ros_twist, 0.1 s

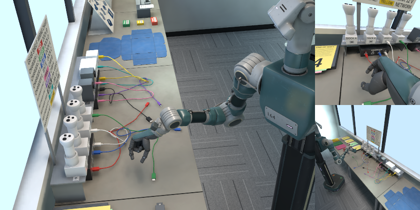R 446 -381 120, 43 21 -88, 46 -89 1, 17, tips 15 24 125, 15 69 126, 6 43 74, -10 40 66, -21 39 60. Base. Camera 997 628 1168, -45 -69 -57, -81 58 -5

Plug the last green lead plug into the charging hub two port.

twist: {linear: {x: -0.004, y: -0.031, z: -0.012}, angular: {x: 0.05, y: -0.01, z: 0.00}}
gripper: {position: 0.017}
thumb: {thumb_x: 0.000, thumb_y: 0.000, thumb_z: 0.000}
index: {index_x: 0.000, index_y: 0.000, index_z: 0.000}
middle: {middle_x: 0.000, middle_y: 0.000, middle_z: 0.000}
ring: {ring_x: 0.000, ring_y: 0.000, ring_z: 0.000}
little: {little_x: 0.000, little_y: 0.000, little_z: 0.000}
cmd_vel: {linear: {x: -0.007, y: -0.020}, angular: {z: -0.02}}
